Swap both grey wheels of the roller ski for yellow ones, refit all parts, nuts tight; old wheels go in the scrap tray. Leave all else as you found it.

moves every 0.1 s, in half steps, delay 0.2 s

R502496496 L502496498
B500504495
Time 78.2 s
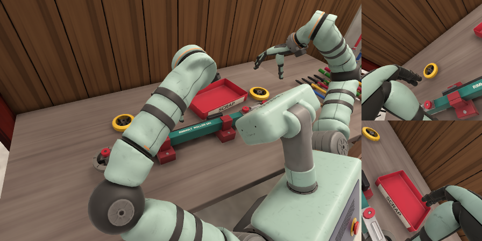C542 R585596423500600500431500572081t513490603i518589604m503590605e658598422 L497597367500600500569500428081t513510603i518411604m503410605e480585291

R500496498 L500498496 B501515482
L498498494 B503530465
B504543451
B505551442
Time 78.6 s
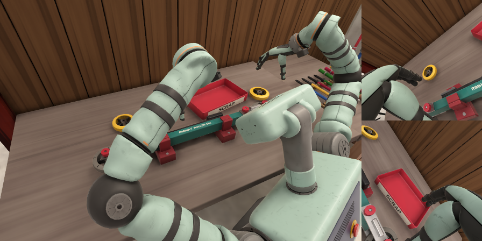C542 R588597421500600499435500576081t513490603i518589604m503590605e659598415 L498597370500600499565500424081t513510603i518411604m503410605e475585294

B506555437
B506554437
B505548443
B504538455
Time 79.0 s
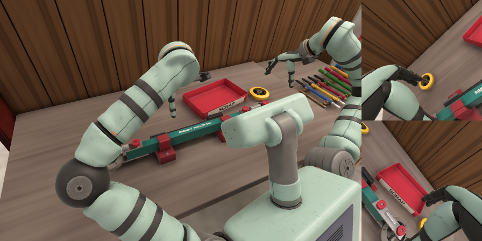C542 R592596408500600500450500587081t513490603i518589604m503590605e662598390 L493597375500600500550500413081t513510603i518411604m503410605e459585306

B503526470
B501511487
hold
hold
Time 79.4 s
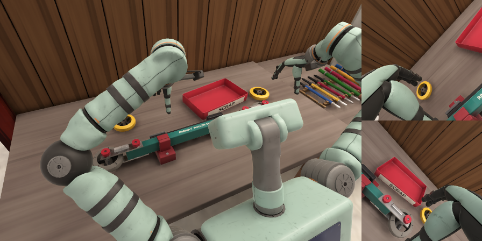C542 R593596402500600500459500591081t513490603i518589604m503590605e662598377 L491597378500600500541500409081t513510603i518411604m503410605e451585313

hold
hold
hold
hold
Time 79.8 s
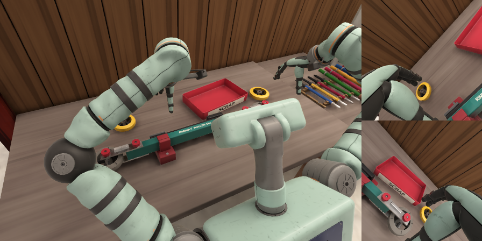C542 R594596403500600500459500591081t513490603i518589604m503590605e662598377 L493597379500600500541500409081t513510603i518411604m503410605e451585313

hold
hold
R500498498 L500498498
L498500498
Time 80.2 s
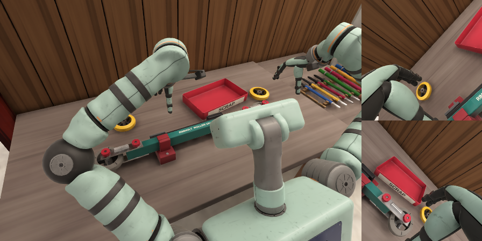C542 R594596403500600500459500591081t513490603i518589604m503590605e662598377 L493597379500600500542500409081t513510603i518411604m503410605e451585313

Re506490496 Le496496502
R500498496e511484489
Re513480485 L502498496e496488498
Re511482487 Le496490498
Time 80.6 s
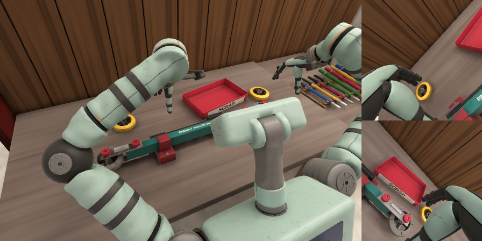C542 R594596403500600500458500591081t513490603i518589604m503590605e663596375 L493597379500600500542500409081t513510603i518411604m503410605e451583312

R498500500e513476485 Le496486496
Re515470481 Le496484496
Re517466479 Le496482494
Re517462479 Le496480494
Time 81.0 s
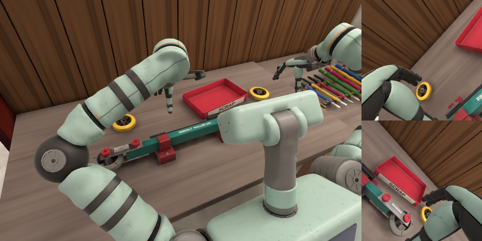C542 R594597403500600500459500591081t513490603i518589604m503590605e667591371 L493597379500600500542500409081t513510603i518411604m503410605e450580311

Re515460479 Le496478494
Re515456479 Le497478492
Re513454479 Le497476492
Re513450479 Le499474492
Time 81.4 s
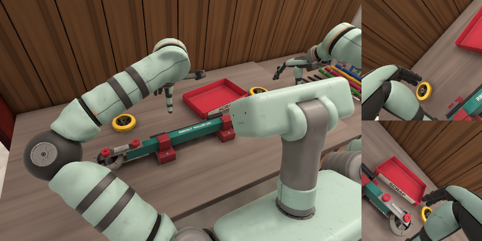C542 R594597402500600500459500591081t513490603i518589604m503590605e671582366 L493597379500600500541500409081t513510603i518411604m503410605e449574308

Re511448481 Le499476492
Re509448483 Le499476492
Re505448486 Le502476494
Re503450488 Le502476494
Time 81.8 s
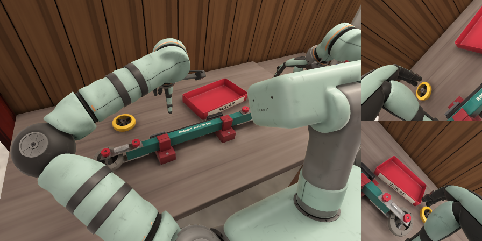C542 R594597403500600500459500591081t513490603i518589604m503590605e674571361 L493597379500600500542500409081t513510603i518411604m503410605e449567306

R500496498e503452490 Le502478494
Re501452492 L500498496e502478494
Re500452494 Le504478494
Re500454496 Le504480496
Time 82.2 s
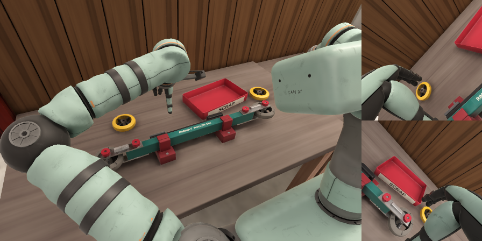C542 R594597403500600500459500591081t513490603i518589604m503590605e675560358 L493597379500600500542500409081t513510603i518411604m503410605e450562304

Re498458498 Le504482496
Re498462498 L498496498e504484498
R500496498e496468500 Le504486498
R500494498e496470502 Le504488498
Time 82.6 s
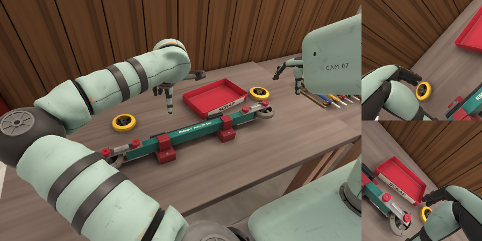C542 R594597402500600499459500591081t513490603i518589604m503590605e675551357 L493597379500600500541500409081t513510603i518411604m503410605e451557303

Re496474502 Le502488498
Re496478502 Le502490500
R500496496 L502496496
Re496488502 Le502494500
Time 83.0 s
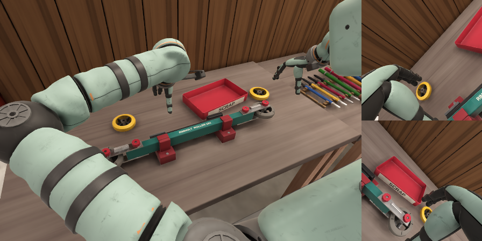C542 R594597402500600500459500591081t513490603i518589604m503590605e675545357 L493597379500600500542500409081t513510603i518411604m503410605e451554302

R500494498 L500494498
hold
L500496496
hold
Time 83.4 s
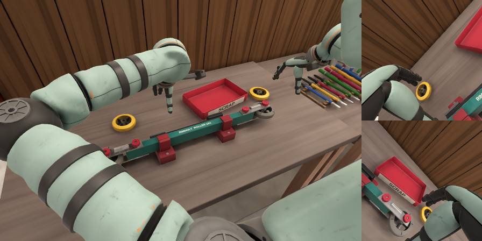C542 R594597403500600500459500591081t513490603i518589604m503590605e674544357 L493597379500600500542500409081t513510603i518411604m503410605e451553302

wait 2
R498496502502500498500
R495496508504502494500
R487496517507506488500e472504534
R480498525509506485500e463516546
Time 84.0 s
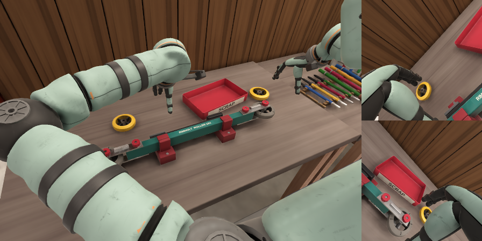C542 R594597404502600501459500591081t513490603i518589604m503590605e673543358 L493597379500600500542500409081t513510603i518411604m503410605e451553302

R470502530511508487500e457526553
R464504532511512491500e450546559
R460506533512514495500e450564559
R462512532508518501500
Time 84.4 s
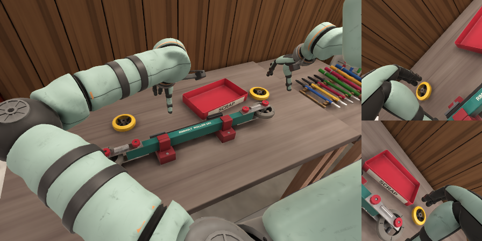C542 R588597411512599507465497594081t513490603i518589604m503590605e664550370 L493597379500600500542500409081t513510603i518411604m503410605e451553302

R472518532504524508500e457604545
R490522531503530512500e464640536
R514534533499536514500e477632515
R530538530497538514500e484616499
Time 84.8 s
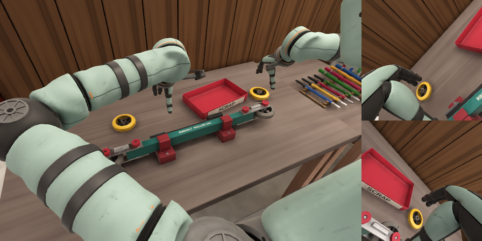C542 R582602419509599508483493598081t513490603i518589604m503590605e655570379 L493597379500600500542500409081t513510603i518411604m503410605e451553302

R542540525495538512500e489604489
R547540519493534508500e493586484
R541532511494526504500e495564484
R526518506496516502500e497538488
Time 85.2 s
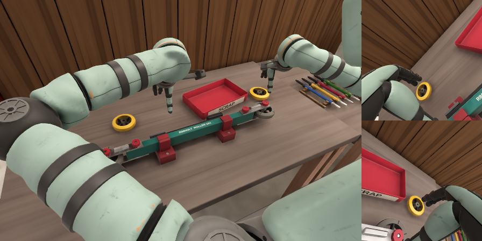C542 R590611425501600502511498599081t513490603i518589604m503590605e654593377 L493597379500600500541500409081t513510603i518411604m503410605e451553302

R512506501e498516496
Re496506500
hold
hold
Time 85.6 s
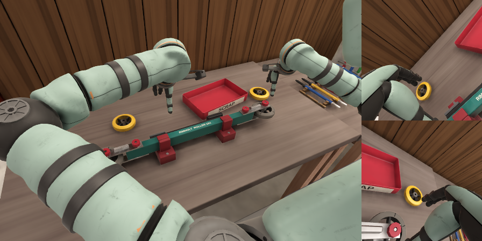C542 R594615426500600499519501598081t513490603i518589604m503590605e654598375 L493597379500600500541500409081t513510603i518411604m503410605e451553302

hold
hold
R500494496
R500492494
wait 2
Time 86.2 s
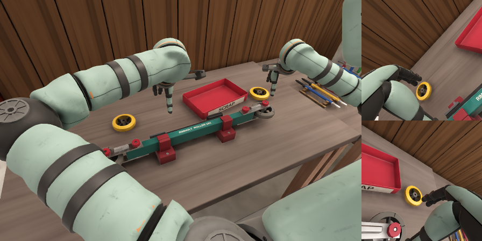C542 R594614426500600500518500598081t513490603i518589604m503590605e654597376 L493597379500600500542500409081t513510603i518411604m503410605e451553302

hold
R500508498500502500500t500505501i500495501m500494500 L483496491500506500500t500495501i500505501m500506500
R500522498t500511501i500489501m500489500 L463498482500512500500t500489501i500511501m500511500
R500534496t500511501i500488501m500488500 L438502470500514500500t500489501i500512501m500512500
R500542496502500500500t500512500i500489500m500488500 L418504463500516500500t500488500i500511500m500512500
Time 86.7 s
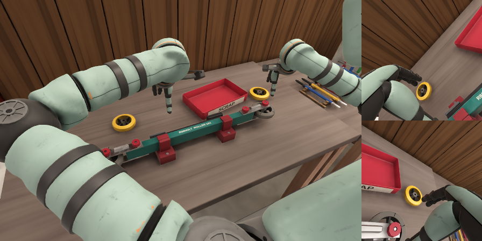C542 R594616426500600500519500598081t513492604i518586605m503586605e654599375 L490597378500600500539500408081t513508604i518414605m503414605e449554298

R500536496t500511500i500489500m500488500 L407508458500518500500t500489500i500511500m500512500
R500526496t500511500i500489500m500488500 L403514458500518500500t500489500i500511500m500512500
R500512498t500512500i500489500m500488500 L405524458500518500500t500488500i500511500m500512500
Rt500506500i500498500m500498500 L409534460500518500500t500495500i500502500m500502500
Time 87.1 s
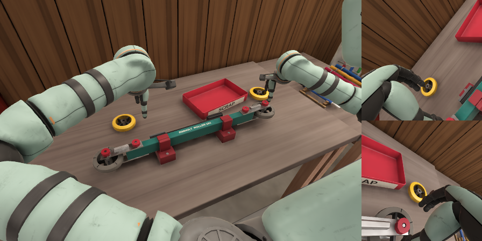C542 R594624426500600500519500598051t513507605i518570606m503571605e654604372 L472599370500600500526500404051t513493605i518430606m504429605e441558279

Rt501521496i500488498m500494499 L418548465500518500500t501479496i500512498m500506499
Rt500501500i500497500m500497500 L428562468500518500500t500499500i500503500m500503500
Rt500504499i500495499m500497499 L446572475500518500500t500496499i500505499m500503499
Rt500494501i500502500m500499500 L465574484500516500500t499505501i500498500m500501500
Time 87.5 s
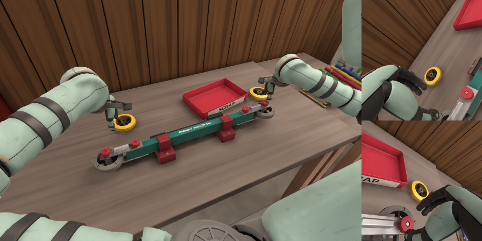C542 R593626426500600500519500598026t513522604i518560605m504563605e654604372 L452608362500600500513500401026t513478604i518440605m504437605e439562265

L481562491500514502500
R502498498 L496542496502514502500
L502518498
L502502498500502500500t500501500
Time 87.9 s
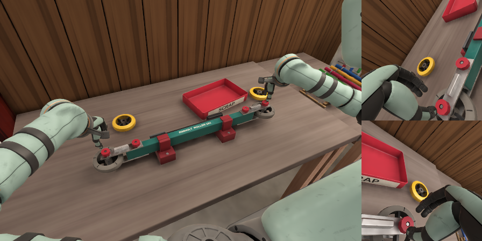C542 R593626426500600500519500598030t513519604i518560605m504561605e654604372 L445624359500600500501500400029t512481604i518440605m504439605e438567264

hold
hold
hold
hold
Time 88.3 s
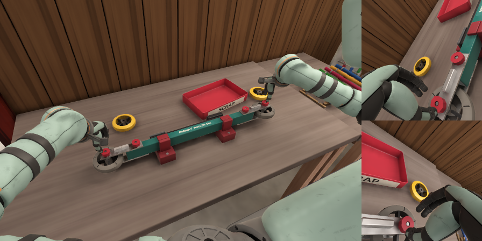C542 R593626426500600500519500598030t513518604i518560605m504561605e654604372 L445625359500600500498500400030t512482604i518440605m504439605e438568264

R502498500 L502494498
L504492496
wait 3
R502510498 L502504500
R502524498500500502500 L502512500
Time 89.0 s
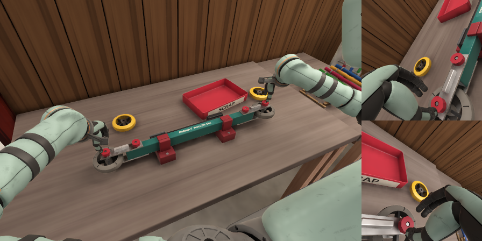C542 R593626426500600500519500598030t513518604i518560605m504561605e654604372 L445625359500600500499500400030t512482604i518440605m504439605e438567263

R502528498 L502518500
R502524498 L502520498
R502516498 L500522498
R500510498 L500522498500500502500
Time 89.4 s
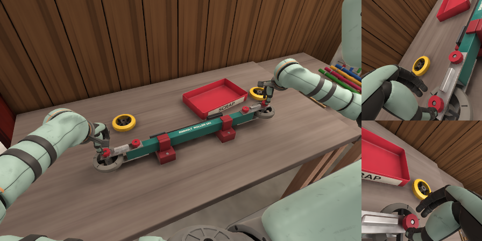C542 R594631426499600500519500598030t513518604i518560605m504561605e655607370 L446628359500600500498500400030t512482604i518440605m504439605e438569264

L502518498
L502510498
L502502498
hold
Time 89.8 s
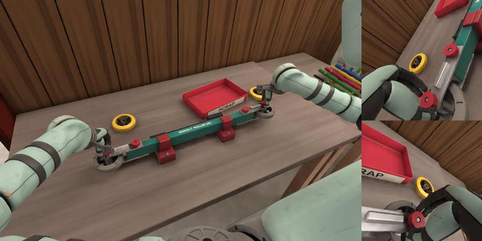C542 R593634426499600500519500598030t513518604i518560605m504561605e655608370 L445633359500600500499500400030t512482604i518440605m504439605e438571265

hold
R502496498500498500500t500505500i500496500m500496500 L502496498500498500500t500495500i500504500m500504500
R502496498500496500500i500491500 L502494498500496500500i500509500
R502496496500494500500i500497500m500496500 L502494498500494500500i500503500m500504500
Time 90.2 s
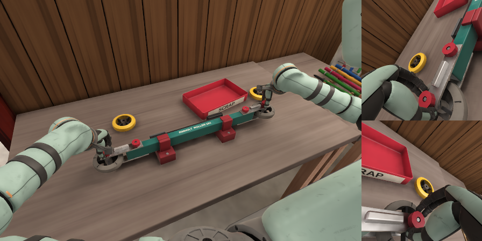C542 R594633426500600500519500598029t513519604i518560605m504560605e655608370 L446634359500600500499500400028t512481604i518440605m504440605e438571265

R500496498500492500500t500499500i500501500m500496500 L502496498500492500500t500501500i500498500m500504500
R500496498500488500500m500496500 L502496498500488500500m500505500
R502496498500482500500t500501500i500499500m500501500 L502496498500482500500t501494499i500506499m500501500
R502498496500452500500t500510498i500493499m500498499 L502498498498452500500t502484496i499512497m500503498
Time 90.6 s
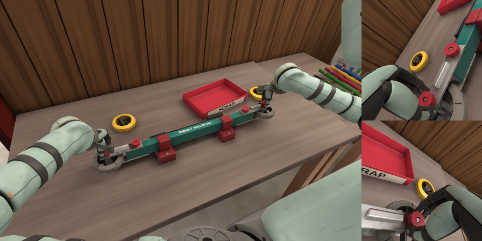C542 R593633426500600500512500599024t513520604i518558605m503556605e656607370 L446633359500600500506500400024t512480604i518441605m504444606e438571265

R502498496500420500500t501515497i500490498m500497499e543496475 L502498498498420500500t502486497i499510498
R502496498500406502500t501514496i499490497m500495498 L502496498500406502500t502485496i499510498m500505498
R502496498500412502500t501515495i499488496m500494498 L502494500502410502500t503483495i500513497m500506498
R502496498500446500500t502518494i499486496m501493498 L502496500502444502500t503480493i500515495m500507497e504504538
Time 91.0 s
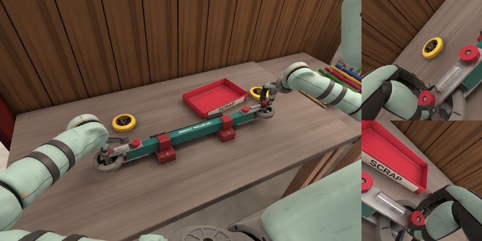C542 R594633425500600499461500592021t513524604i518557605m503556605e664606365 L446633359500600499554499416020t512477604i517444605m503444605e438572269

R500496498500480500500t502521492i500484495m501493497 Lt504477492i499517494
Rt501520494i500486496m501494498 Lt505474490i498517493m501508497
Rt501519494i499487496m500495498 Lt506474489i498517493
R500496498500494500500t502523491i499484494m500493497 L500496498500492500500t506473489i499518493
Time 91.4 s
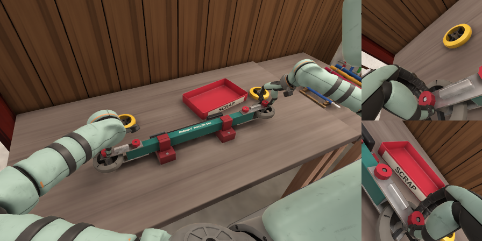C542 R594633426500600500440500580020t513523604i518556605m504555605e666605364 L446633359500600500573500432019t510476604i518445605m503445604e439573273

R502496498500454500500t503521492i499486495m500494497e494504502 L500496498500452500500
R502496498500420500500t502519494i499487496m500495498 L500496498500420500500
R502496498500440502500t503519493i499486495m501494497 L502496500500442500500
Rt502522492i499484495m501493498 L502496500500478502500
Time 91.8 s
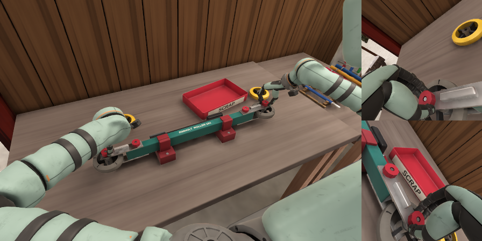C542 R594633426500600499418501557020t513524604i518557605m503555605e665605365 L446633359500600500591500459019t511476604i517444605m504445605e440574280

Rt502525490i499482493m501492497
Rt501518494i499486496m500495498
R500496498t501513496i500490497m500496498 L500494498t505480493i500514495m500506498
R500494502t501505499i500497499m500498499 L500492500t502493498i500505499m500502499
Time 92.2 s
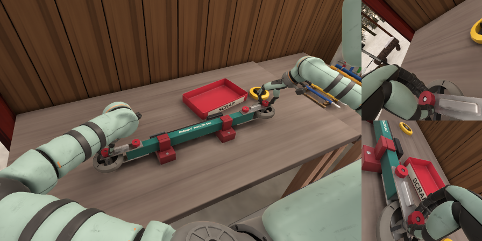C542 R594633426499600499413500549020t513524604i517556605m503555605e665605365 L446633359499600500595501468019t511476604i517445605m504445605e441574283

R500494506t501500500i500501500m500501500 L498490504500502498500t500501500i500499500m500499500
R499494514500504500500t500499500m500502500 L495490512500504498500t500501500
R495496522500508500500t499500499i500502500m500503500 L491492521500506500500t500501500i499498500m500498500
R488498525502510498500t499500499i500503500m500503500 L483496523500510502500t501499499i500497500m500497500
R479498523502512498500t499502499i500503500m500503500 L475500522500512500500t502499499i500496500m500496500
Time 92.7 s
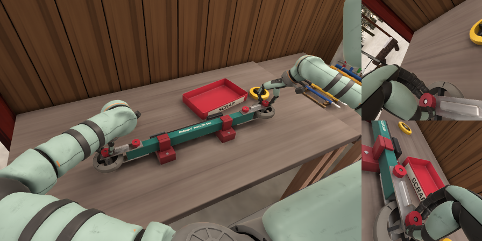C542 R594633428499600499414500551026t515519605i518557605m503556605e663605367 L445632361500600500594500466026t509482605i518444605m503444605e441574284

R475498516500512500500i500501500 L471502512500512500500t501496499i500498500m500498500
R470496506500512500500t501506499 L468502500500512500500t500493499
R470492494502512500500t503507499 L469500486500512500500t498492499
R473492482502512500500t505507499 L474500476502512500500t495492498
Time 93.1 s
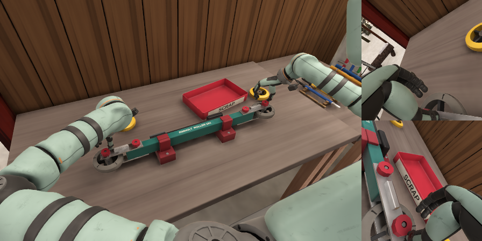C542 R590633433500600499418500557033t510515604i518560605m503559605e659605370 L441632366500600499591500458034t514487605i517440605m503440605e441575284

R484492469500512500500t506504500 L486500467502512500500t491494499
R498494466500514500500t506501500 L502500464500514500500t491499499
R514496473500514500500t502497501 L516498473500514500500t492503500
R525498482500512500500t500496501 L525496484500512500500t498506501
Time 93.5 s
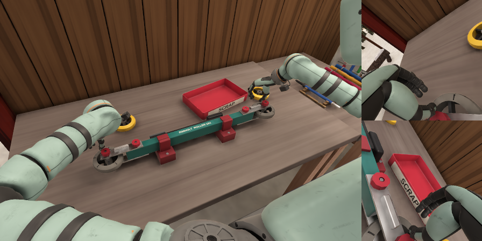C542 R585632429500600499423500564025t513523603i518560605m503560605e660605369 L437633361500600500587500450022t512475603i517440605m503440605e439574276

R528502494500512500500t499495501 L530498500500512500500t503505501i500499500m500499500
R530504506500512500500t497494501e511506489 L527496510498512500500t505504501
R527502514500510500500t495493501 L521494517500512500500t506502501
R521502523500510500500t493496500 L518494525500512500500t507501501
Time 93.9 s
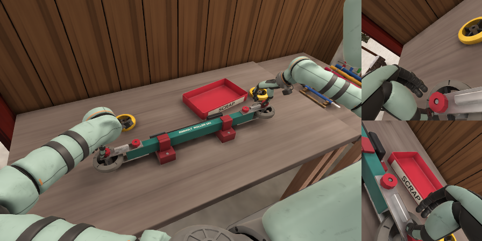C542 R590632426500600500430500572026t518522604i518560605m503560605e664605366 L442633359500600500581500442028t507481603i517440605m503440605e439574275

R514502529500512500500t491499500 L508496530500512500500t508498501
R502502532500512500500t492504500 L496496530500510500500t509494501
R488500527500512500500t494507499 L484498525500510500500t506491500
R477496517500512500500t498508499 L475502514502512500500t503490499
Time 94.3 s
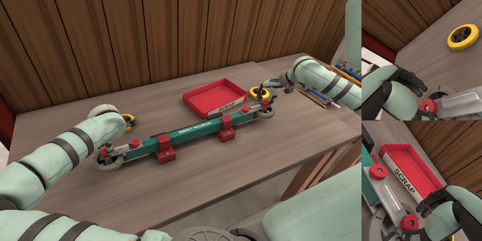C542 R594633430500600500437500578037t512511605i518560605m503560605e662605367 L444632364500600500576500435038t512490605i517440605m503440605e440575278

R472492502502512500500t501506499 L472500498502512500500t500492499
R475492488502512500500t503505500 L475496484500512500500t497496499
R483492477500512500500t505503500 L484496473500512500500t495499500
R490494469500512500500t507500501 L494498468500512500500t494502500
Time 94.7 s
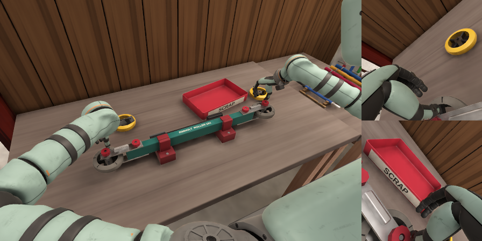C542 R589633434500600500444500583028t506520603i518560605m503560605e658605370 L440633367500600499570500428027t518479604i517440605m503440605e439575276

R504496468500512500500t507496501 L508500469500512500500t494506501
R516498471500512500500t506493502 L520498475502512500500t495509501
R527500482500512500500t503489502 L529498486502512500500t497512502
R534502494500512500500t500489502 L534498498500512500500t499511501
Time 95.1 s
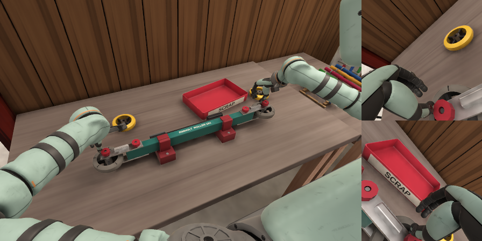C542 R588632429500600500452500588020t514527602i518560605m503560605e661605368 L439633361500600500563500422021t511473603i517440605m503440605e438573270

R532502506500510500500t497489501 L531494512500512500500t502509501
R529502516500510500500t495492501 L525492522500512500500t504506501
R520500525500512500500t493497500 L516494527500510500500t505502501e504500528
R510500527500512500500t493502500 L506496528500510500500t506497500e504500524
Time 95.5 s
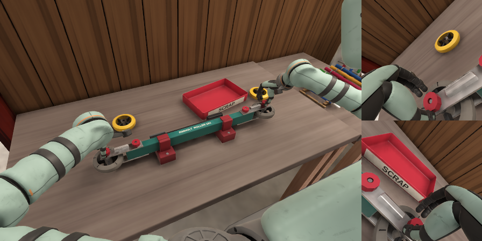C542 R593632428499600500459500591034t519514605i518560605m503560605e664604366 L444633361500600500555500417035t507487604i517440605m503440605e438574271

R500500526500512500500t494506499 L494496526500512500500t506493500
R487500523500512500500t496510499 L483498521500512500500t504490500
R477498513500512500500t500512499 L475500512500512500500t501488499
R472496502500512500500t504512500 L470502498500512500500t497487499
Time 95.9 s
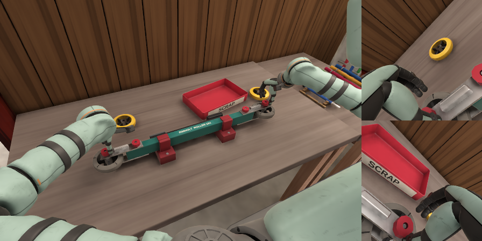C542 R595633433499600500468500595039t509508604i518560605m503560605e660605369 L445632367500600500548500412040t516492605i517440605m503440605e439574275

R471494488502512500500t508510500 L471500482502512500500t494489499
R476492473502512500500t510506500 L478500469502512500500t492494499
R490492465500512500500t510500501 L494500464500512500500t490501500
R506496466500512498500t507495501 L510500467500512500500t491506501
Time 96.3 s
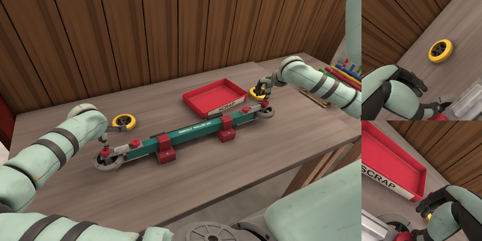C542 R590633434499600500477500597022t508525603i518560605m503560605e656605371 L440632367500600500540500408022t519474603i517440605m503440605e439573271

R520498475500512498500t504492502 L525498476500512500500t494510502
R529500484500512500500t501491502 L533496490500512500500t498511502
R532502496500512500500t497490502 L532494502500512500500t502509501
R531504508500512500500t495491501 L529494512500512500500t505506501
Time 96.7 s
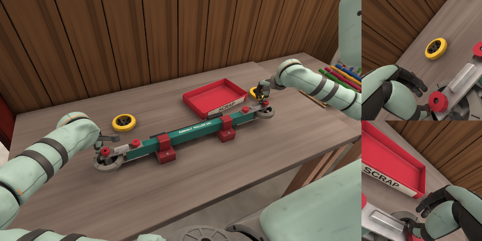C542 R591632428500600500486500599023t520525603i518560605m503560605e659605369 L442633361500600500531500405025t506478603i517440605m503440605e438572267

R527502518500512500500t493495500 L523494521500512500500t507503501
R522500525500512500500t492500500 L516494527500510500500t509499501
R512500529500512500500t491506499 L504494530500510500500t509494500
R498500530500510500500t493511499 L494496528500512500500t506489499
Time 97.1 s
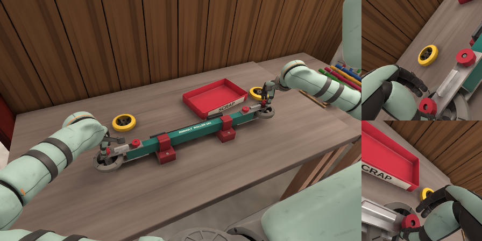C542 R596632429500600500495500600039t518508605i518560605m503560605e660605368 L447632363500600500523500403039t507492605i517440605m503440605e438573270

R484500525500510500500t497514499 L481500521500512500500t502487499
R475498514500512500500t502513499 L471502510500512500500t498487499
R470494496502512500500t506511499 L469502492502512500500t495490499
R471492480502512500500t508506500 L474500476502512500500t493495499
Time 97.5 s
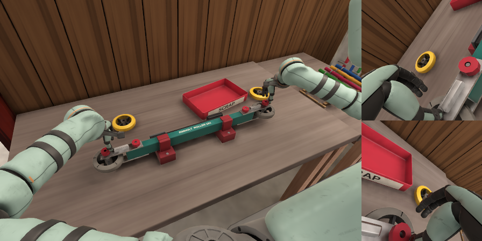C542 R596633435499600499503501600032t505516603i518560605m503560605e655605371 L446632369500600499514499401032t520484604i517440605m503440605e439575274

R482492469500512500500t509500501 L486500467500512500500t492500500
R496494466500512500500t507495502 L498500464500512500500t492506501
R510496469500512500500t505491502 L514500469500512500500t494512502
R520498473500512500500t501489502 L525498476500510500500t498515503
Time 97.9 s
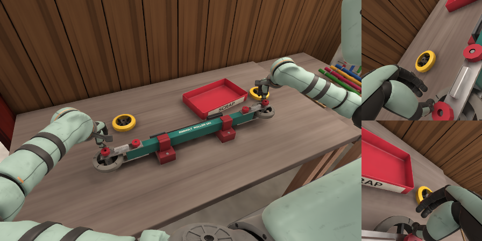C542 R591632432499600500513500599018t514530602i518560605m503560605e652606372 L442633365500600500505500400017t513469601i517440605m503440605e438573268

R518498475t497488502 L525496478500506500500t501514503
R513500479t493489502 L519492479t505510502
R507500488t492492501 Lt505504501
Rt496498500i500501500 L504496496t504498500
